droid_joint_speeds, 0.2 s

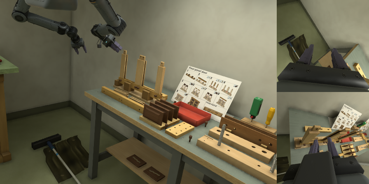R joints 50 -3 -89 71 3 -102 60, 546 39 1127, 66 -48 -58, -5 -79 61, 30. L joints -12 48 -18 109 -9 -56 -79, 454 394 1038, 57 23 -79, 68 -67 30, 58. Torso joints 776. Base. Camera -628 -1287 1452, 69 64 -34, 70 -70 12

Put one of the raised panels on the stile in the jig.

[-0.23, 0.49, 0.23, 0.54, 0.26, -0.18, 0.19, 0.68, 0.00, 0.00, 0.00, 0.00, 0.00, 0.00, 0.00, 0.39, 0.000, 0.000, 0.000, 0.00]
